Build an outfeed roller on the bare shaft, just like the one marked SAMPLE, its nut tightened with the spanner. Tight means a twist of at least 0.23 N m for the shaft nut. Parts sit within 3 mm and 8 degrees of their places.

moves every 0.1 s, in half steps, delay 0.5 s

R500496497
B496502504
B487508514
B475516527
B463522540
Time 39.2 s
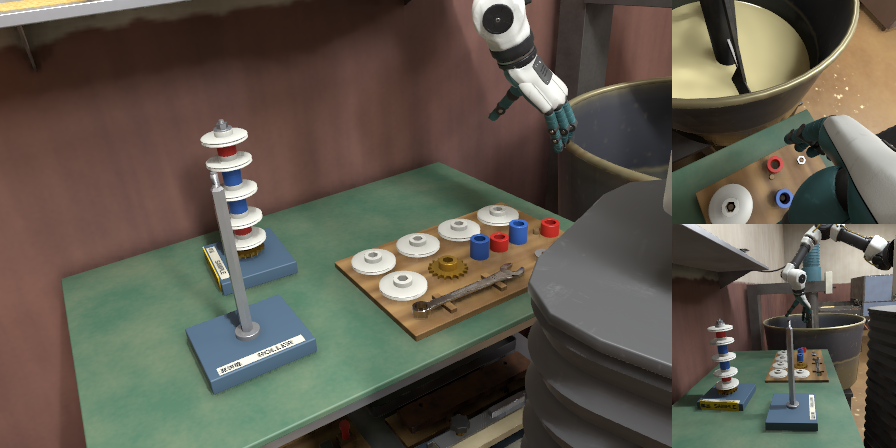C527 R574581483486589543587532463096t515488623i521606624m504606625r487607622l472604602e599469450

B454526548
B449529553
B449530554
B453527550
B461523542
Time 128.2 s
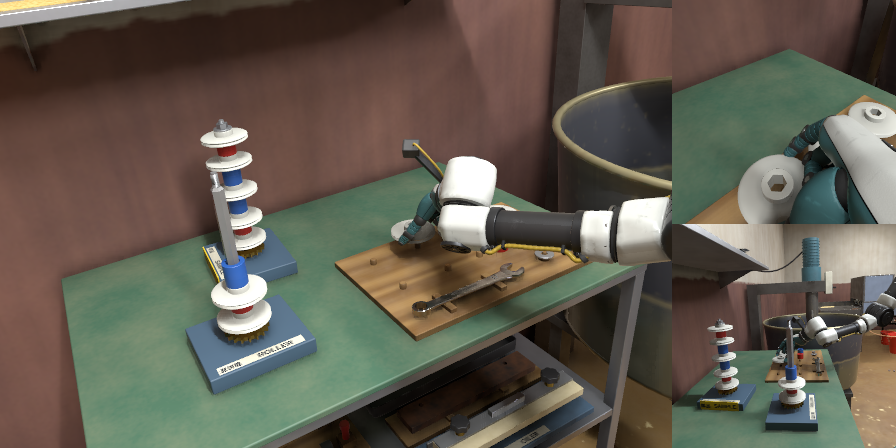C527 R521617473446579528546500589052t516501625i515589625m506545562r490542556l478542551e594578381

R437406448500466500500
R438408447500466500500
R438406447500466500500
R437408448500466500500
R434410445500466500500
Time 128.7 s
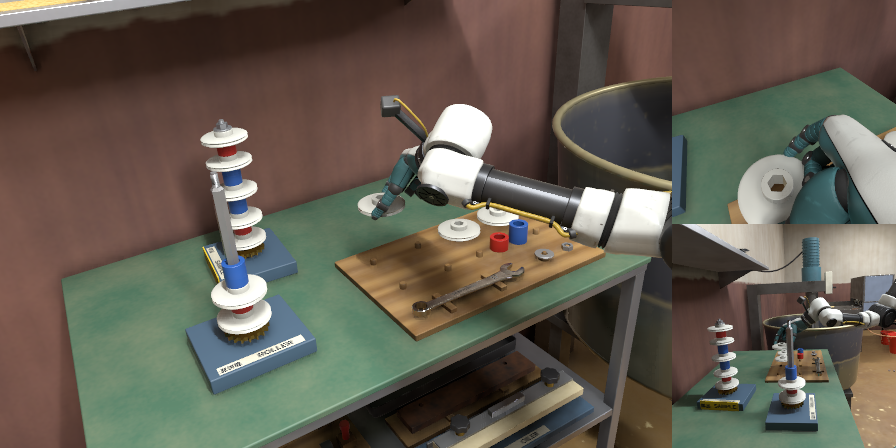C527 R506596461440579512519500598052t516501624i515589625m506545562r490543556l478542551e589577379

R433416443500464500500
R428422440500462500500
R425432439500460500500
R424446438498458501500
R423460436498458501500
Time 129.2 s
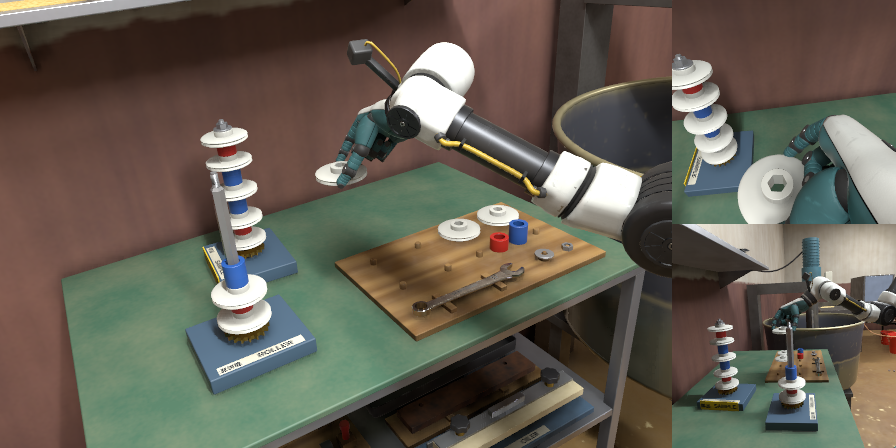C527 R492577450439579497494500600052t516501624i515589625m506545562r490543556l478542551e580573379

R423472436500458500500
R423482436501460502500
R429494441501464502500
R441502450498470501500
R458502462500478500500
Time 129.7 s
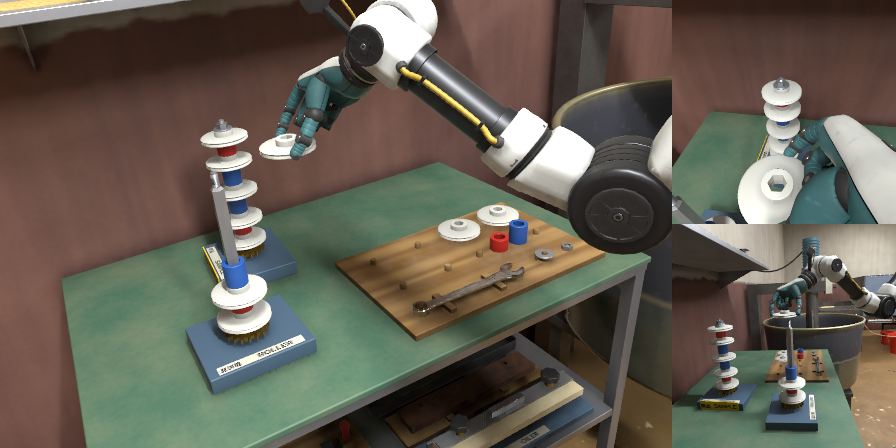C527 R473560434444579475460500592052t516501624i515589625m506545562r490543556l478542551e562562378

R476500476500486500500
R490498487
Rt502519500
hold
hold
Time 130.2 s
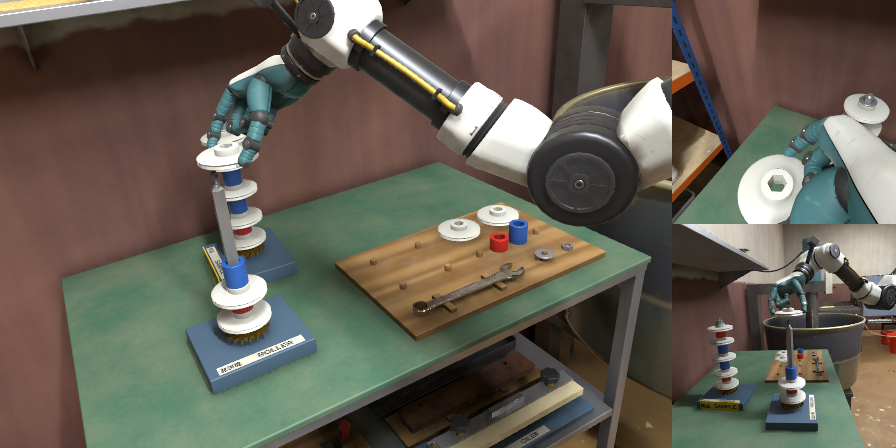C527 R456558420454579460435500576052t516501624i515589625m506545562r490543556l478542551e553553376

R500508503500498500500
R498520504
R499530506
R500532500
R502534499
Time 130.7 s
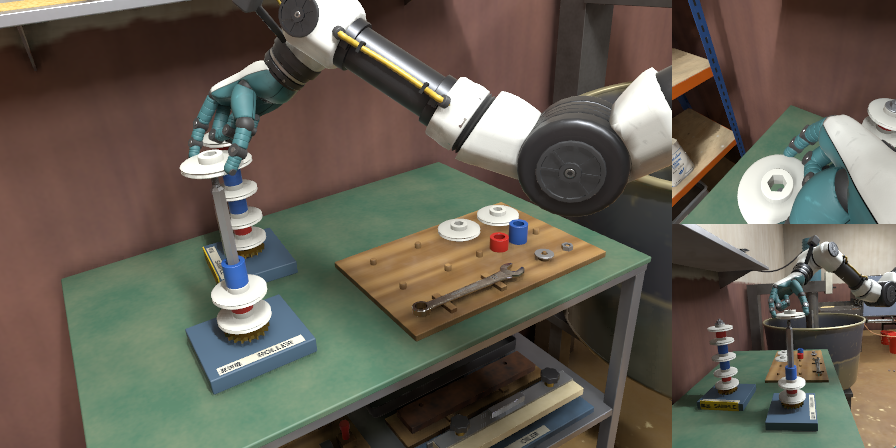C527 R454558418456579458431500573051t516501625i515589625m506545562r490543556l478542551e552552376

R502534496
R502536496
R502544496
R500566497
R500584497
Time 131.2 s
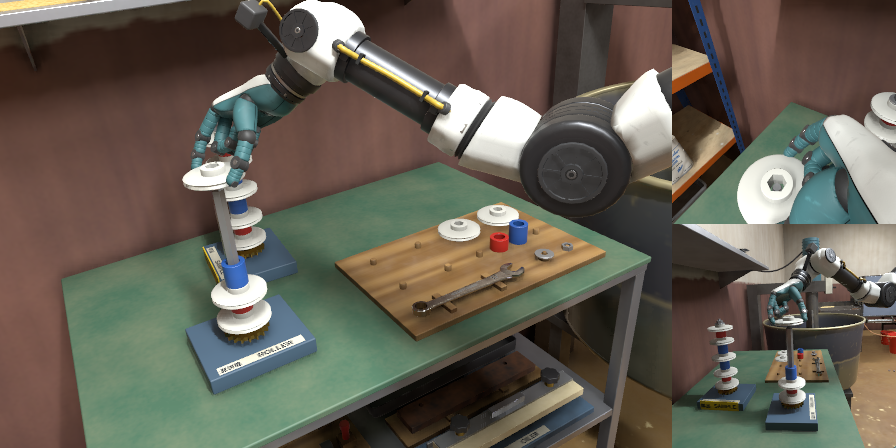C527 R453565419456579457431500572051t517501625i515589625m506545562r490543556l478542551e553553376

R502590499t500519500
R503580498
R503558498
R502540496t500514501i501486500
R500518497t500504500i500495500
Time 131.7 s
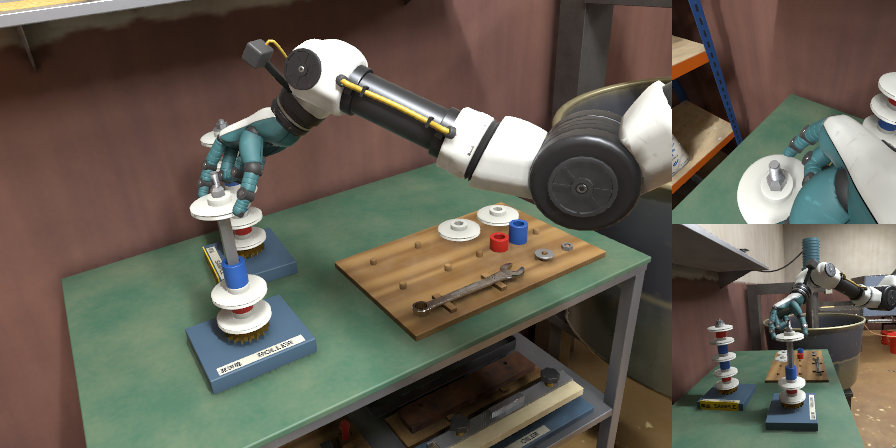C527 R453577419456579457431500572051t517501625i515589625m506545562r490543556l478542551e556557375

Rt500499500i500501500
Rt500497500i500503500
Rt500495500i500505500
Rt499494500i500509500m500499505r500500503l501498503
Rt499498500i500506500m500498507r500499504l500499503
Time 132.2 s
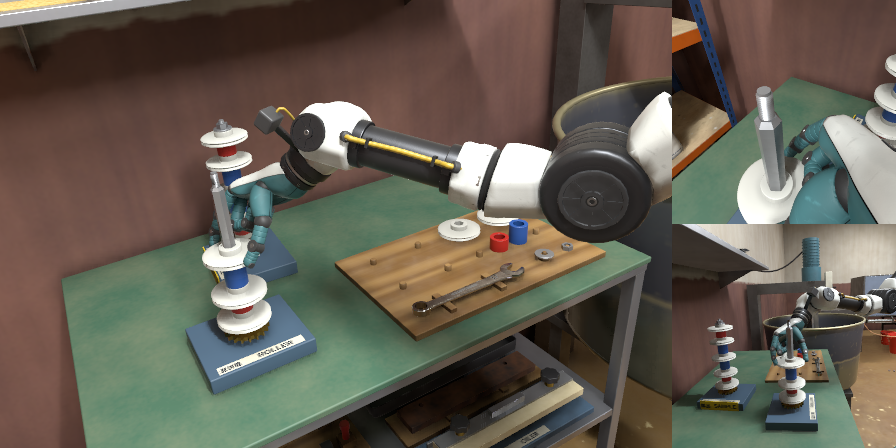C527 R453594419456579457431500572052t516500625i515589625m506545562r490543556l478542551e557559375

Rt499501500m500499508r500498507l500499504
Rm500499507r500499504l500499502
Rm500500505r500500504l501497504
Rr500500502l501498503
Rr500500502l501499503
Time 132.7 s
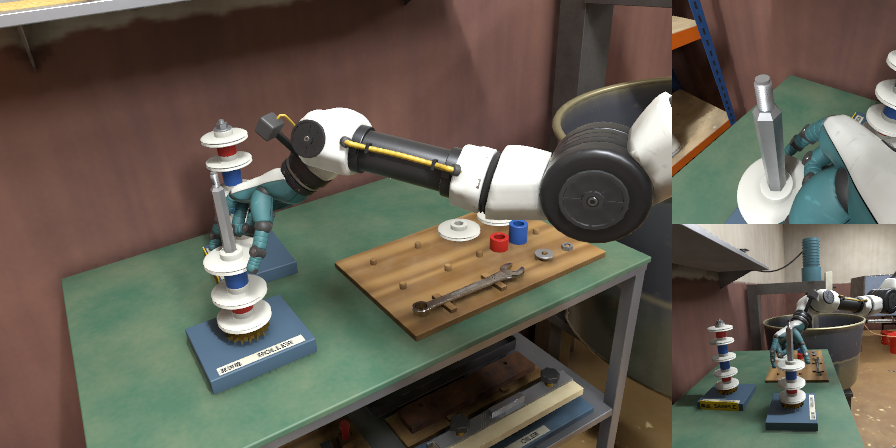C527 R453594419456579457431500572063t516494624i515597625m506545565r490542557l479541552e557559375

Rr500500502
Rr500500502
R508492504l500501501
R518484514r500499501
R532472528
R542464538
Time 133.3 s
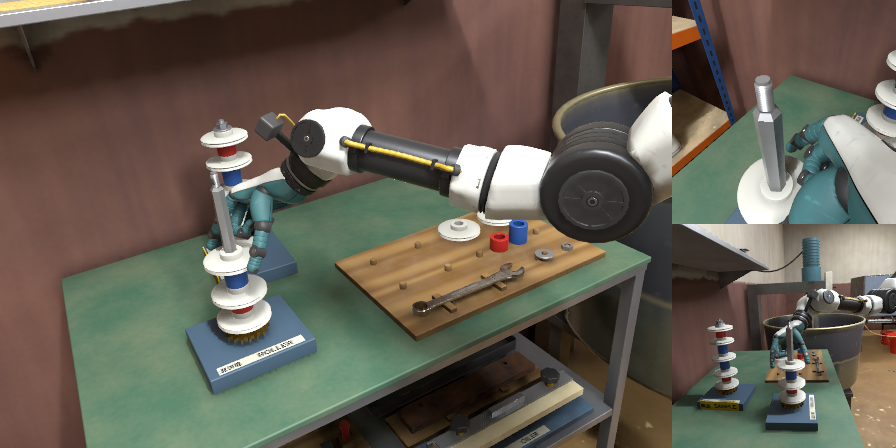C527 R453594419456579457431500572060t515496624i515598625m506544574r490541565l479538559e557559374

R560466547500502500500t500512500i500488500
R579476550500508500500i500487500
R596490549500516500500t500511500i500488500
R607508544500522500500t499511500i500488500
R612520540498526501500t499510500i500495500
R612526537498528501500t500503500i500495500
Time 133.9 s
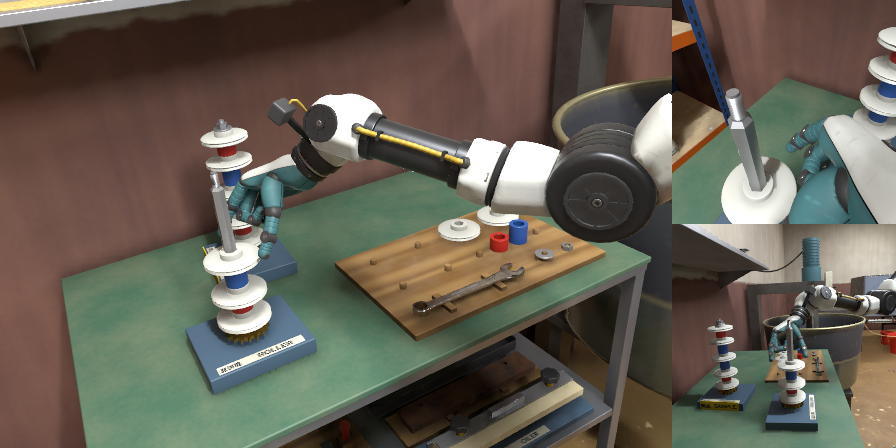C527 R460589425456579458431500572060t515496624i515598625m506544574r490540566l479539559e563561379

R611526538498530501500t500502500i500498500
R611526538500530500500t500498500
R611526538501528502500t501505499i501494499m500500499r500500499l500500499
R611526538501528502500t500503500i500499500m500500501l500499500
R611526538500528503500t500506499i500494499m500500499
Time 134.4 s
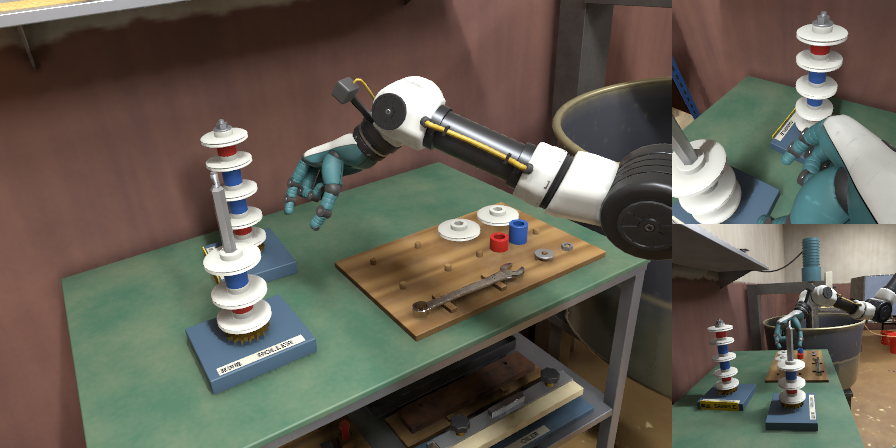C527 R483590437449579465443500582032t515515625i515579625m506544574r490540566l479539559e585573383

R611524538498530501500t499500500i500502500m500500501l500500501
R612526537498530501500t500499500i500502500r500500501
R609526537498530501500
R608526538501528502500
R608526538501528502500
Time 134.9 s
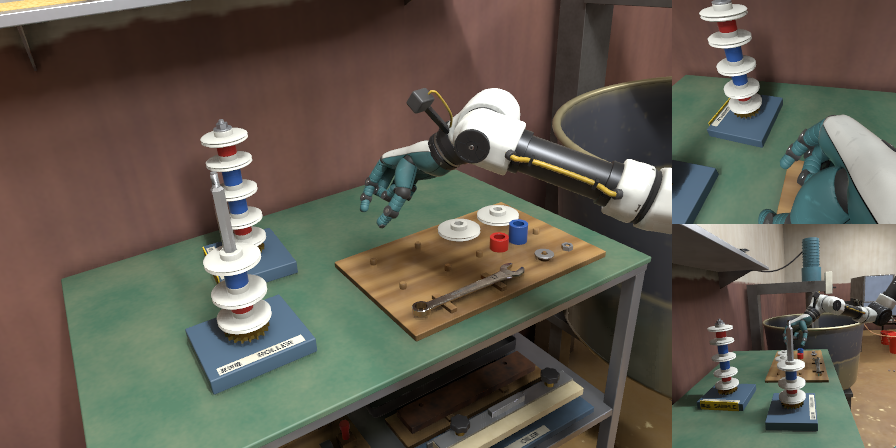C527 R510597447442578479465500594027t515517624i515575625m506543574r490540566l479539559e613578386

R609526539501530502500
R608526538498530501500
R608528538498530501500
R609528539500530500500
R605526538501528502500
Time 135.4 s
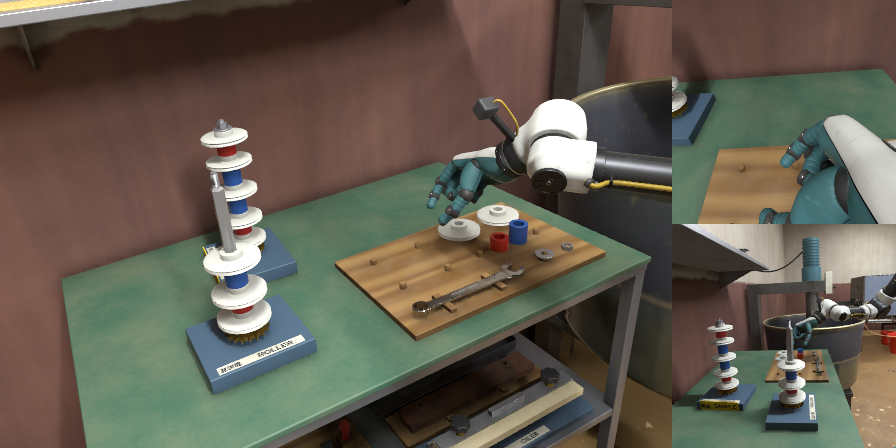C527 R536604457437577493489500599028t515517624i515577625m506544574r490540566l478539560e639570391

R599524537501528502500
R583520529500524503500
R559512520501518502500
R534506511500510500500
R515502506
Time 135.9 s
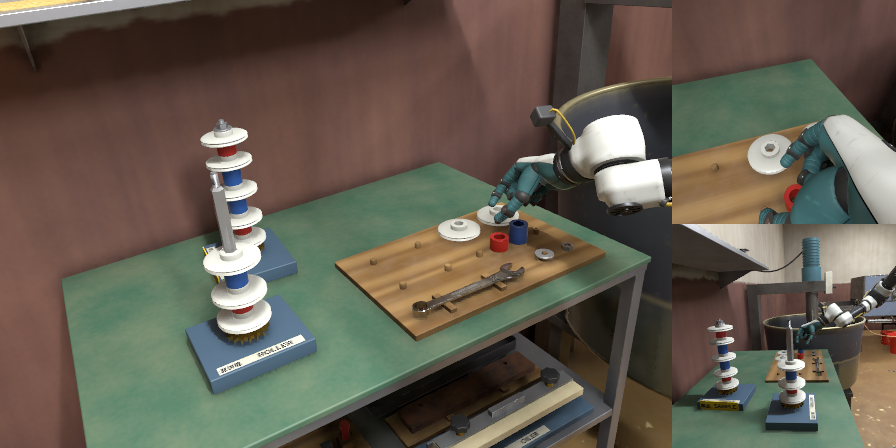C527 R560610466436577507511500599028t515517624i515577625m506544574r490540566l478539560e654558395

hold
hold
hold
hold
hold
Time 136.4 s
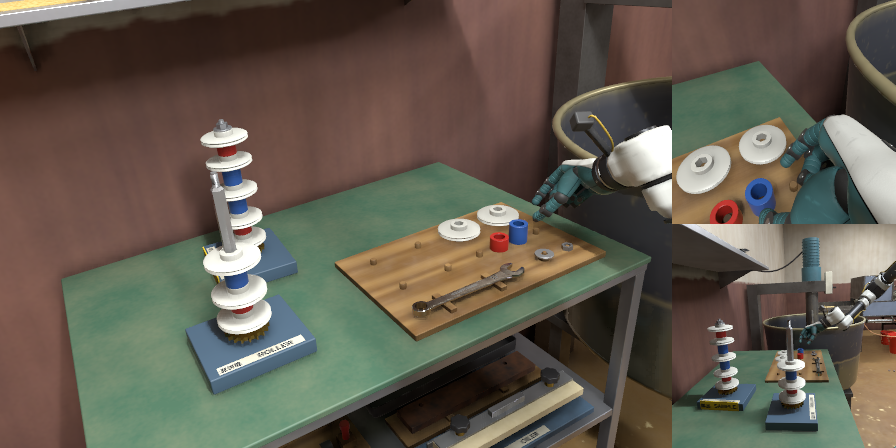C527 R579615473438576518528500596028t515517624i515577625m506544574r490540566l478539560e662548398

R496496498
hold
hold
R497498500
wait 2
R490508500
R480520503
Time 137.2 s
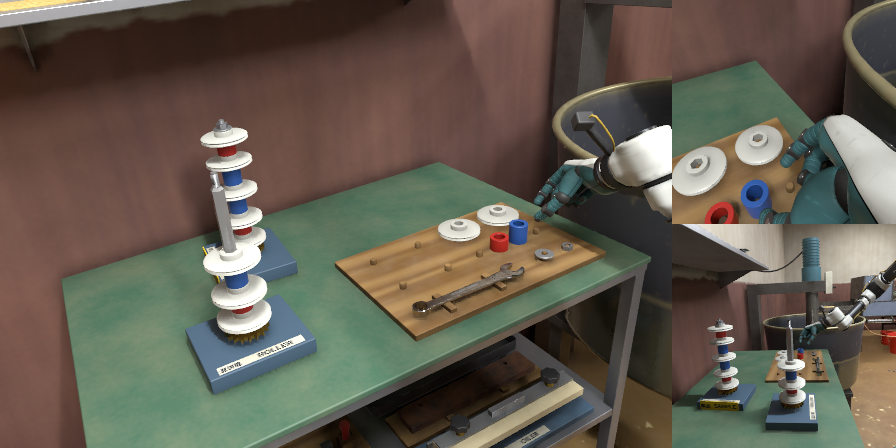C527 R579615473438576518528500596028t515517624i515577625m506544574r490540566l478539560e662548398

R471534505
R466538506
R468536505
R472528504
R486514501
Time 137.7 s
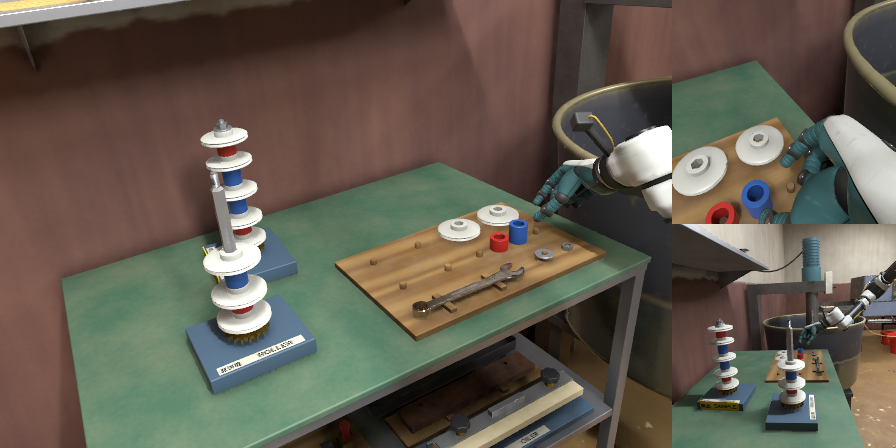C527 R578617474438576518528500596028t515517624i515577625m506544574r490540566l478539560e660553396

R494504499
hold
Rt500506500i500495500
Rt500512500i500489500
Rt500512500i500489500
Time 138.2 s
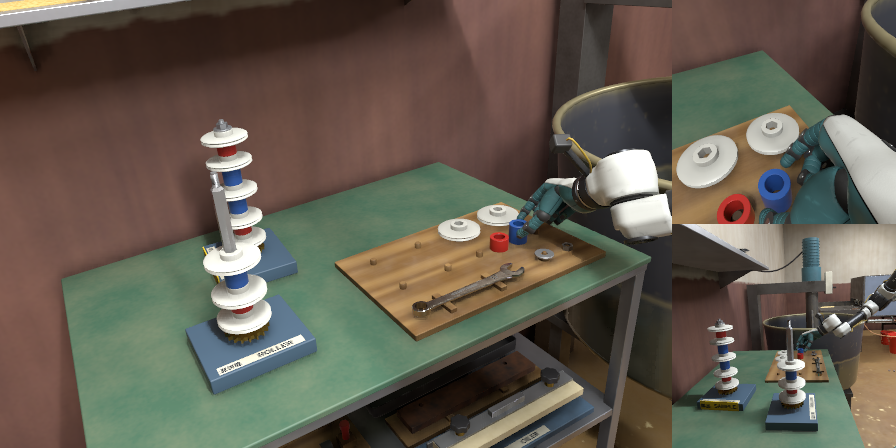C527 R571625475438576518528500596028t515517624i515577625m506544574r490540566l478539560e650566390

Rt500504500i500494500
Rt501503499i501496499m500500499r500500499l500500499
Rt501510497i502490497m500500497r500500497l501500497
Rt501516495i502485495
Rm500500497r500500497
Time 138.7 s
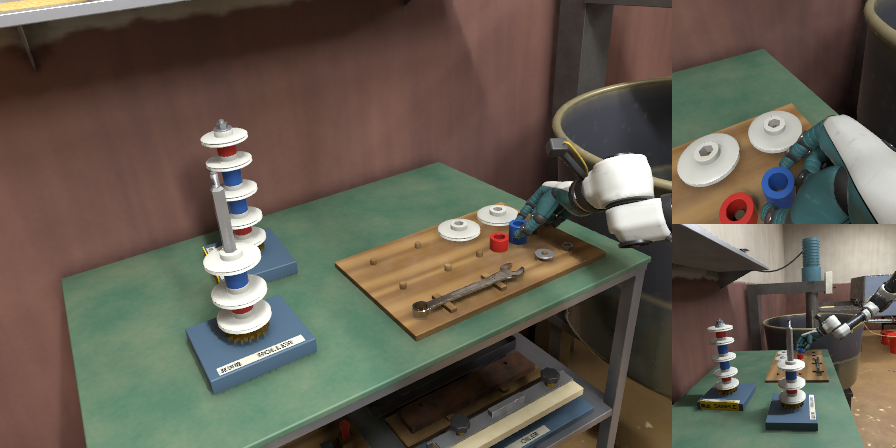C527 R571625475438576518528500596018t515524624i515570625m506544574r490540566l478539560e650566390

Rt501516496i501485496m500500497r500500497l501500497
Rm500500497r500500497
Rm500500497r500500497
Rm500500497r500500497l500500498
hold
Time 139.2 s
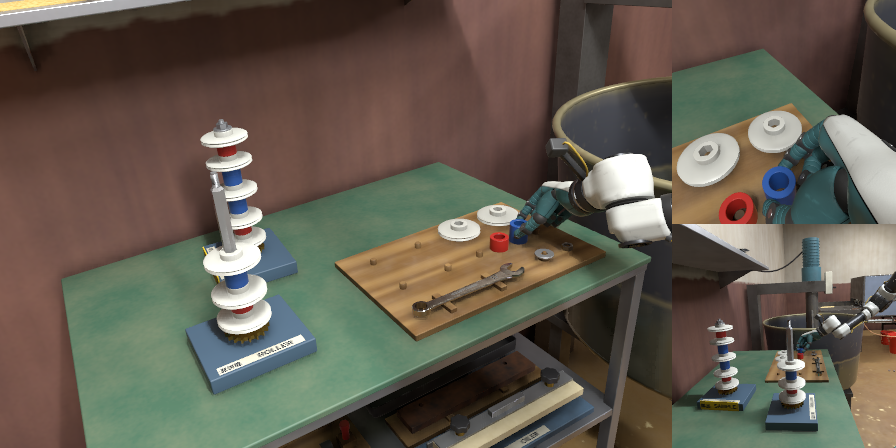C527 R571625475438576518528500596015t515526624i516568625m506544571r490540563l479539557e650566390

Ri503484496m500500497r500501497l500500498
R500486500
R500468500m500500497l500501499
R491450495
R475440487500496500500m500501498r499501499l500501499
R454434477500490500500
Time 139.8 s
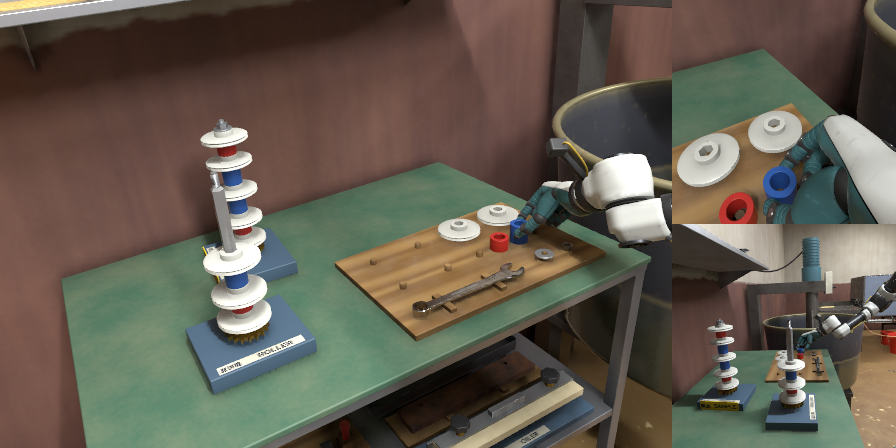C527 R571625475438576518528500596015t515526624i515568625m507544567r491540559l479539553e650566390

R434426467500486500500
R419422461500484500500t502516496r500502499l500501499
R414420458500482500500
R414420458500482500500
R414418458500482500500
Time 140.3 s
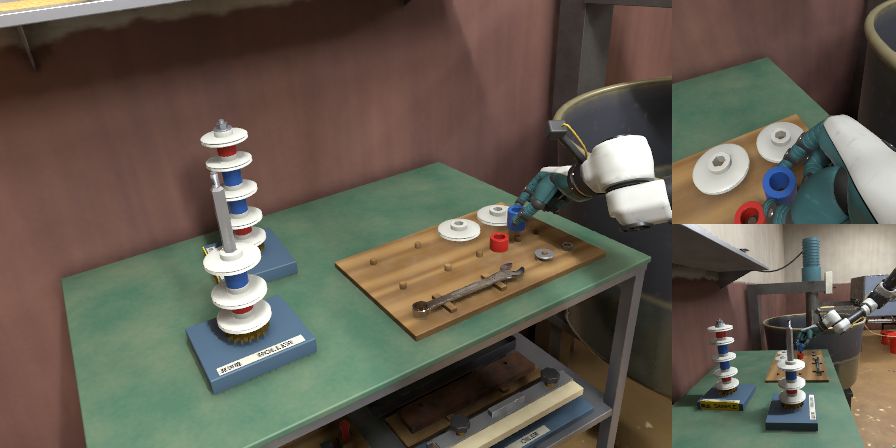C527 R567615473437576517525500597015t515526624i516568625m507545563r490541557l479540552e653560394

R414418458500482500500
R414420458500482500500
R413422456500482500500
R410426456500480500500
R407430455500480500500
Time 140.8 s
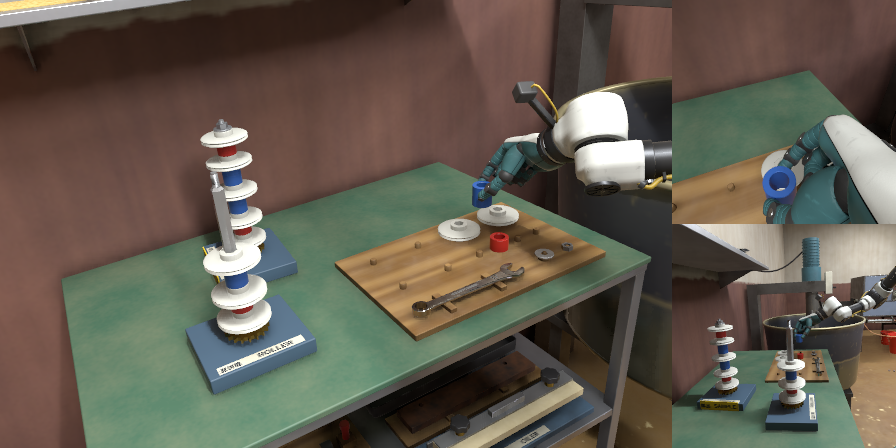C527 R549598465436576509513500599015t515526624i516568625m507545563r490543556l478541551e649561396

R406434454500480500500
R405438452500480500500
R404442451500480500500
R401446450500480500500
R398450450500478500500
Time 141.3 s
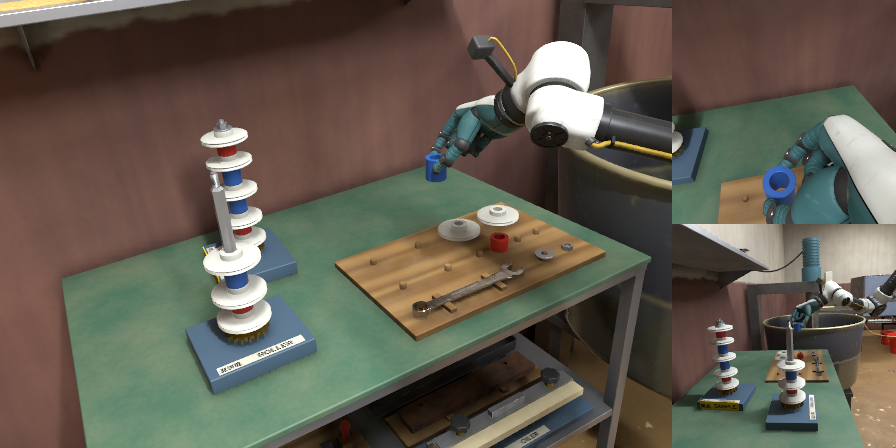C527 R526579454435576498496500600015t515526624i516568625m507545563r490543556l478541551e625572394

R397454448500478500500
R396460447500478500500
R397464446500478500500
R396468447501478502500
R394470445501478502500
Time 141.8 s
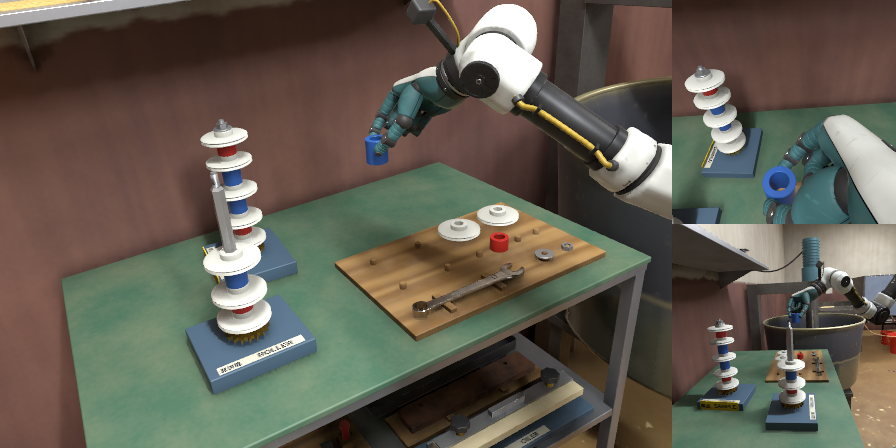C527 R503566442437576486479500598015t515526624i516568625m507545563r490543556l478541551e593575385

R394476445501478502500
R396476447500478500500
R401480450500480500500t503516496
R419482457500484500500
R441486467501488502500
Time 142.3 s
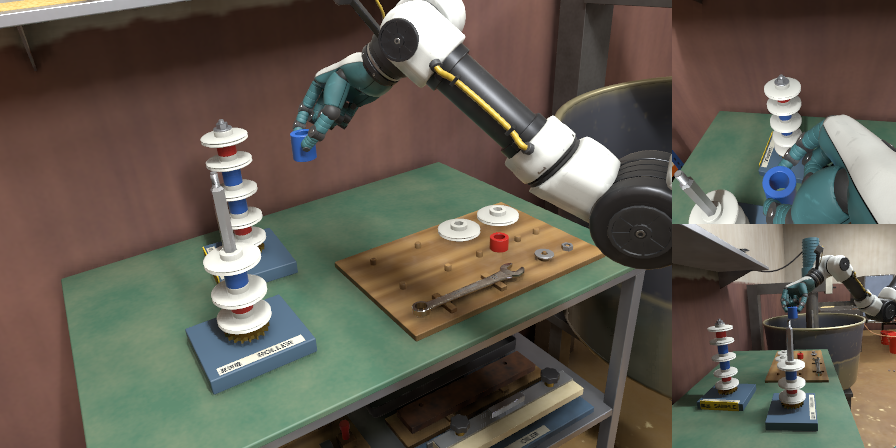C527 R477558429440576475461500592015t515526624i516568625m507545563r490543556l478541551e568567376

R467490480501494502500
R487494490
hold
R502496499500500500500
hold
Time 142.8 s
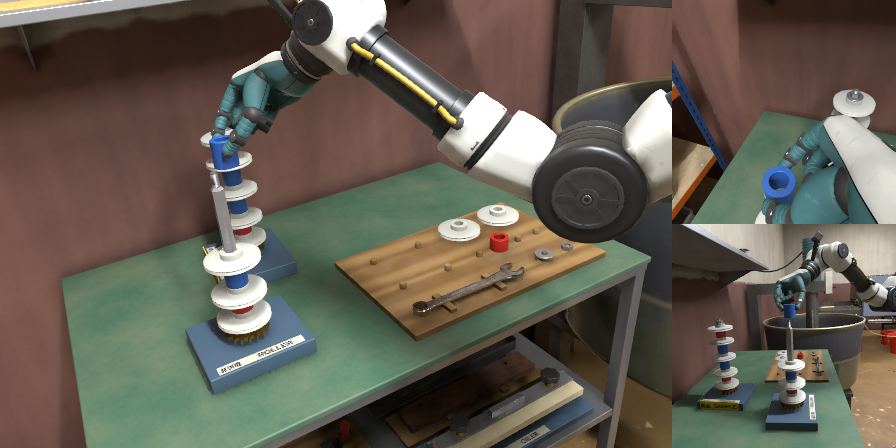C527 R455555419445576466447500585015t516526624i516568625m507545563r490543556l478541551e553555371

hold
hold
hold
R504496495
R505496496
hold
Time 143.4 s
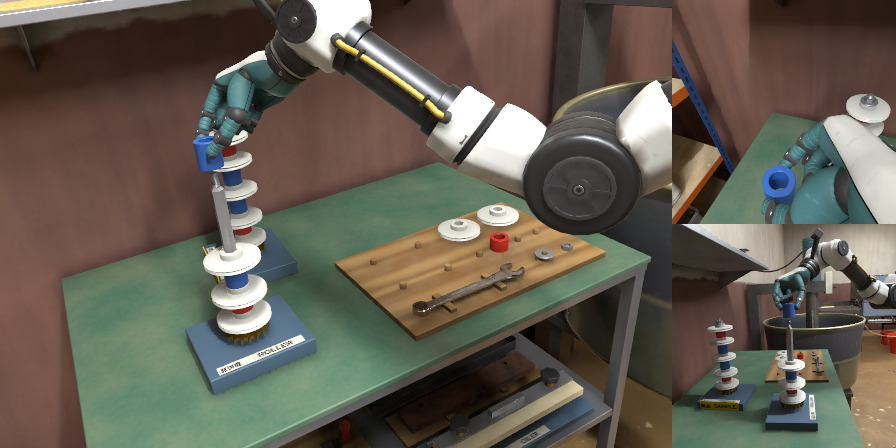C527 R453554418445576465446500584015t516526624i516568625m507545563r490543556l478541551e551554371

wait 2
R500508497
R500520500
R500530500
R500530500
R500530497
R502532496
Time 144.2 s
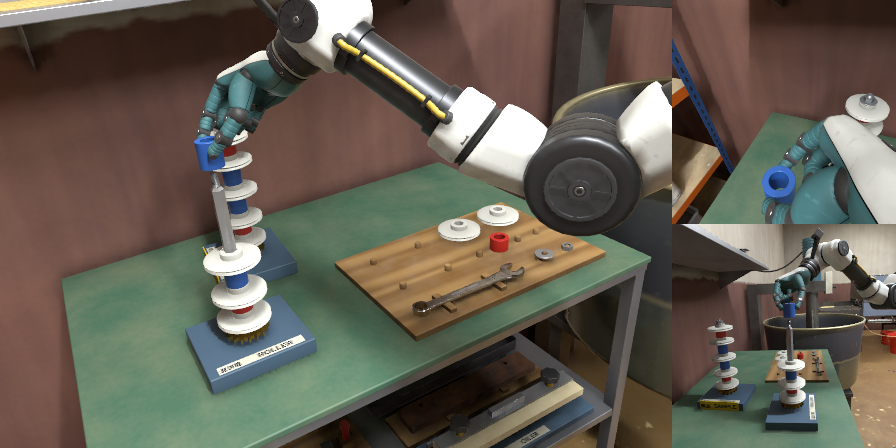C527 R454554418445576465446500584015t516526624i516568625m507545563r490543556l478541551e552555371

R502532496
R500536497
R500552497t500515496
R500570497
R502576496
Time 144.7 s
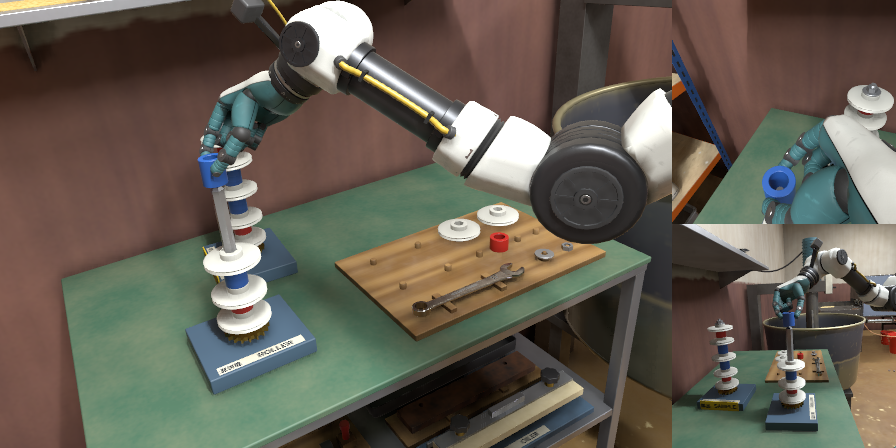C527 R454562418446576465446500584015t516526624i516568625m507545563r490543556l478541551e554557370

R503568498
R502550499
R502536499t502512497i501488497
R500518497t500504499i500496499
Rt500499500i500501500
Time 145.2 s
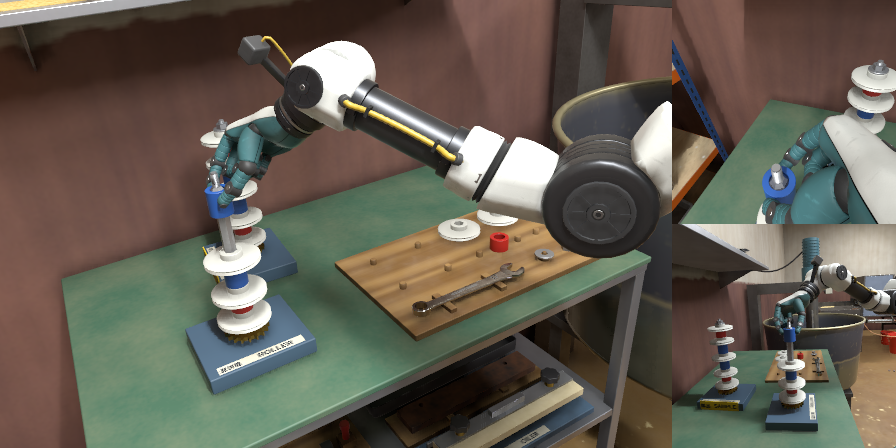C527 R454575418446576465446500584015t515526624i516568625m507545563r490543556l478541551e557561369

R502498496t499497500i500503500
Rt499495500i500505500
R500498497t500494500i500506500m500499505r500498504l500500503
Rt500495500i500504500m500498507r500499504l500499503
Rm500498508r500498507l501498506
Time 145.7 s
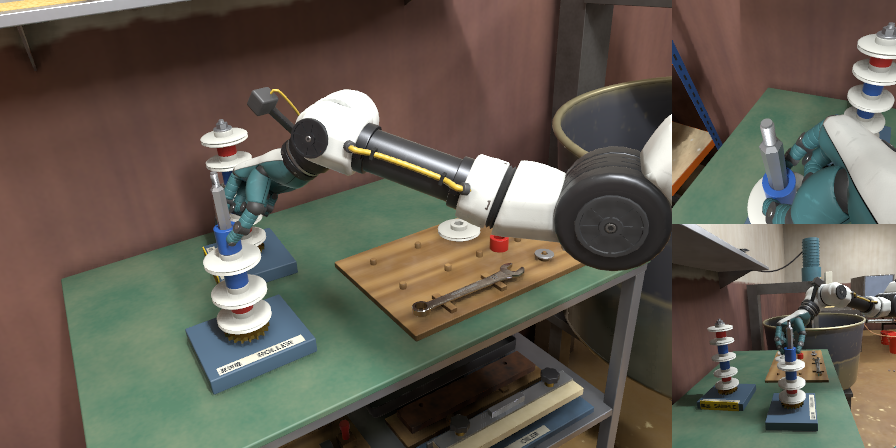C527 R454585418445576465446500584016t516526624i516568625m507545563r490543556l478541551e559563368

Ri499500500m500500506l500499503
Rm500501505r500500504
Rr500500502l500500502
Rr500500502
hold
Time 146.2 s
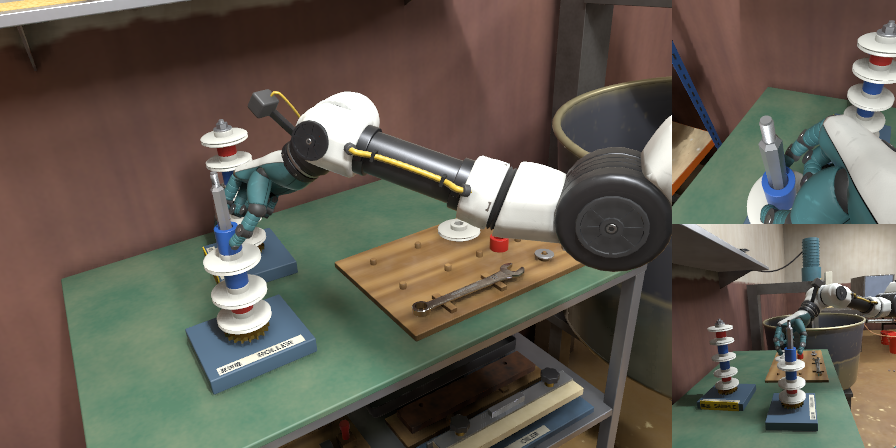C527 R454586418445576465446500584025t515519624i516575625m507543568r490541559l478541553e559563368

Rr500500502l500500502
R510492503
R523486510l501500501
R541480524t500487500i500513500
R555480531500502500500t500476500i500524500
R567490541502508499500t500477501i500524500
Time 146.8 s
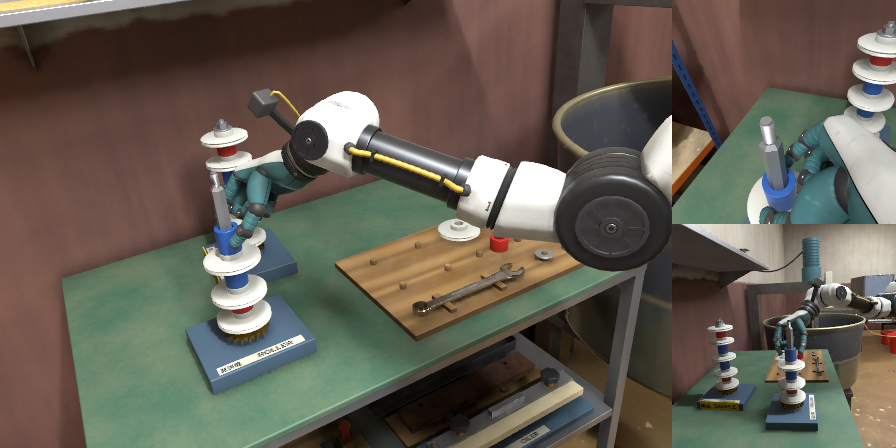C527 R454586418445576465446500584026t515518624i515575625m507544574r490541565l478540558e559563368

R578506546502516499500t500485500
R586520552502524499500
R590530554500528500500
R593534557500530500500
R594536559499530498500
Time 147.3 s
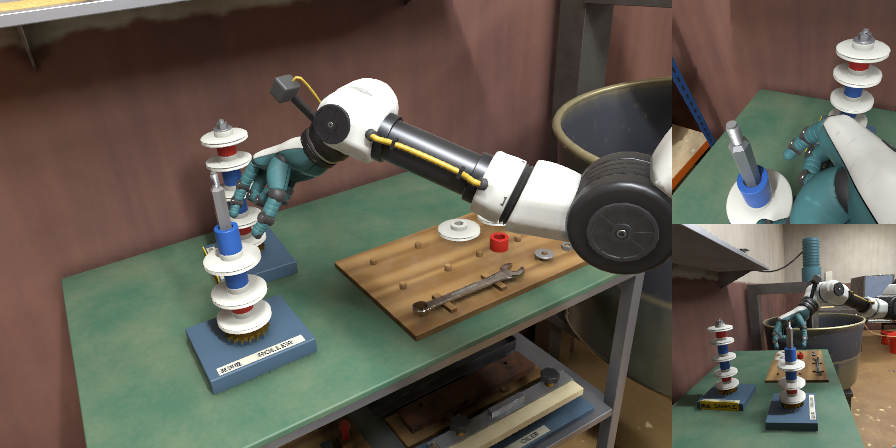C527 R463583424445576467448500586058t515498625i515597626m507544574r490541566l479540559e565567372

R593536557502530499500
R593536557502532499500
R594538556502532499500
R591534556499532498500
R591534556500530497500
